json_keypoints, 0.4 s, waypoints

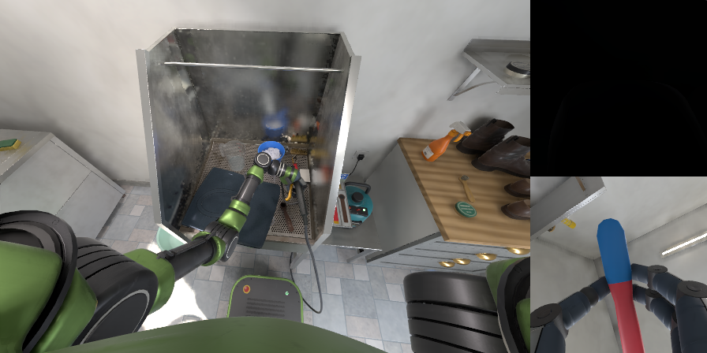R 159 -674 943, 61 -11 78, -24 92 32, 13, tips 0 -14 144, 12 17 146, -12 15 146. L 518 -128 946, -28 -58 -77, 9 -81 58, 0, tips 0 -5 141, 12 1 140, -12 -13 143. Base. Head 5 55. Camera 105 3 1655, 57 5 -82, 9 -100 0
{"right": {"points": [85.8, -661.1, 849.3, 163.4, -689.5, 937.9, 155.4, -659.0, 948.4], "thumb": [0.0, -14.2, 144.2], "index": [11.5, 17.1, 146.1], "middle": [-11.5, 15.0, 146.2]}, "left": {"points": [551.6, -58.8, 1038.2, 519.1, -136.5, 952.1, 517.4, -120.3, 940.5], "thumb": [0.0, -4.7, 141.3], "index": [11.5, 0.9, 139.7], "middle": [-11.5, -12.9, 142.8]}, "base": [0.0, 0.0, 0.000], "head": [0.086, 0.960]}

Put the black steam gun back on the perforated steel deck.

{"right": {"points": [85.8, -661.1, 849.5, 161.8, -683.5, 940.2, 156.9, -665.0, 946.6], "thumb": [0.0, 3.1, 136.9], "index": [11.5, -0.7, 139.1], "middle": [-11.5, 0.7, 140.6]}, "left": {"points": [549.1, -101.2, 1018.5, 522.7, -141.5, 908.1, 524.5, -122.4, 902.5], "thumb": [0.0, -15.1, 135.9], "index": [11.5, 20.3, 125.2], "middle": [-11.5, -0.9, 139.1]}, "base": [0.0, -0.1, 0.000], "head": [0.084, 0.960]}
